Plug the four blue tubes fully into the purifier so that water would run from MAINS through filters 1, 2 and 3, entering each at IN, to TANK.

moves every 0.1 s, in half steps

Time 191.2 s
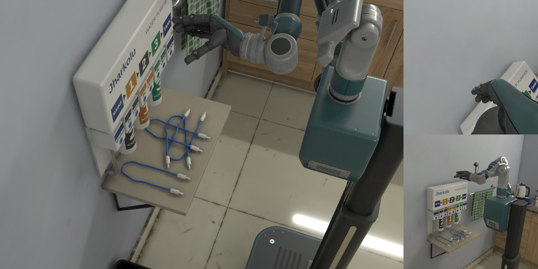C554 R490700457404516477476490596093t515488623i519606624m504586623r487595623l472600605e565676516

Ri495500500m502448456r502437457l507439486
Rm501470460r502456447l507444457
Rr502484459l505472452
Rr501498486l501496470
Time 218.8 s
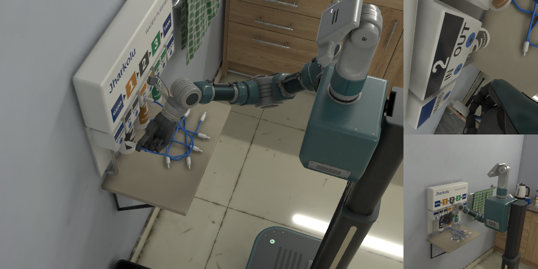C554 R453808457439513422485595527000t518540606i519554608m506545562r490544555l478542550e556812515

R496500501
hold
hold
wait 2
R498500499
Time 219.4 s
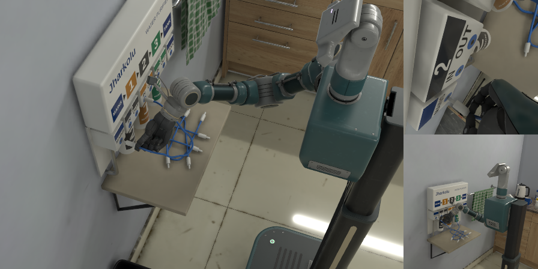C554 R453808457439513422484595527000t518540606i519554608m506545562r490544555l478542550e556812515

R494500500
R492500500
R489496503501498498500
R485494507500496494500
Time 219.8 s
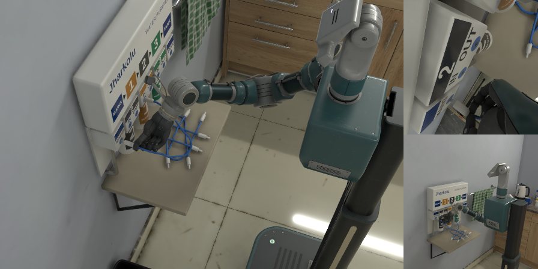C554 R451808458439513421485595527000t518540606i519554608m506545562r490544555l478542550e554811515

R479492513t503517488i504483488
R472494519t503521486i504480486
R472496519500502500500t504523483i505478483
R467494522t505526480i506476480
